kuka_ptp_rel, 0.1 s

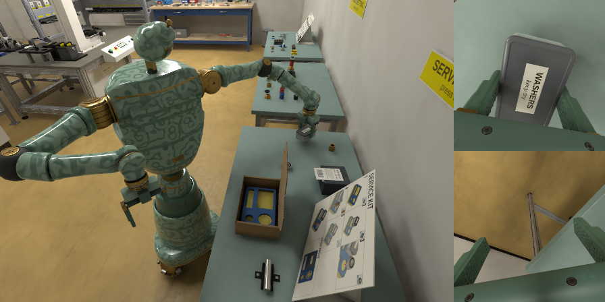R joints 103 55 -102 126 105 -94 101, 425 -219 191, 22 0 -98, 0 100 0, 110. L joints 15 92 -43 65 128 -70 -99, 291 706 67, 2 0 -100, 100 3 2, 67. Torso joints 354. Base. Camera 1002 -275 853, -66 42 -62, 56 83 -4

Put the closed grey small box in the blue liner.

L: PTP_REL {A1 -0.61, A2 3.06, A3 -1.34, A4 6.59, A5 -0.84, A6 4.42, A7 4.21}
L: GRIP(56.7)
